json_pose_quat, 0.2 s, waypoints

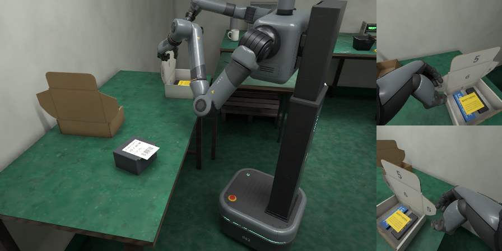R 692 -193 242, -31 35 -88, 81 58 -6, 31, tips 17 23 123, 26 70 125, 6 71 125, -15 71 121. L 533 139 250, 12 -55 -83, -92 -37 11, 30, tips 17 -24 123, 26 -70 125, 6 -70 124, -13 -40 66. Base. Camera -259 1156 662, 48 -70 -54, -83 -55 -2
{"right": {"position": [0.692, -0.193, 0.242], "rotation": [0.226, -0.450, -0.860, -0.086], "gripper": 0.031, "thumb": [0.017, 0.023, 0.123], "index": [0.026, 0.070, 0.125], "middle": [0.006, 0.071, 0.125], "ring": [-0.015, 0.071, 0.121]}, "left": {"position": [0.533, 0.139, 0.250], "rotation": [0.206, 0.801, -0.522, 0.208], "gripper": 0.030, "thumb": [0.017, -0.024, 0.123], "index": [0.026, -0.070, 0.125], "middle": [0.006, -0.070, 0.124], "ring": [-0.013, -0.040, 0.066]}, "base": [0.000, 0.000, 0.000]}

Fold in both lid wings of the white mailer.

{"right": {"position": [0.712, -0.175, 0.246], "rotation": [0.256, -0.503, -0.821, -0.086], "middle": [0.006, 0.070, 0.125]}, "left": {"position": [0.551, 0.173, 0.253], "rotation": [0.240, 0.789, -0.514, 0.236], "gripper": 0.032, "thumb": [0.016, -0.023, 0.124], "index": [0.025, -0.071, 0.125], "middle": [0.006, -0.071, 0.124], "ring": [-0.013, -0.040, 0.067]}}
